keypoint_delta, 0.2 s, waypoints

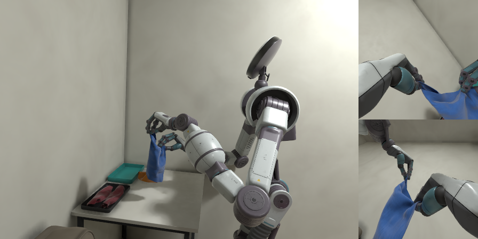R -81 365 1390, -86 29 -42, -25 -96 -15, 0, tips 19 48 152, 28 65 155, 6 64 154. L -132 252 1265, -57 70 43, 54 71 -44, 0, tips 19 -54 152, 34 -60 154, 5 -59 154. Base. Camera 704, 1 14 99, 100 -6 0

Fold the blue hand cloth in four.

R501501500499498500499498500t505521492i501484494m501493497 L500501499t505480491i495515494m501506496 B500500500
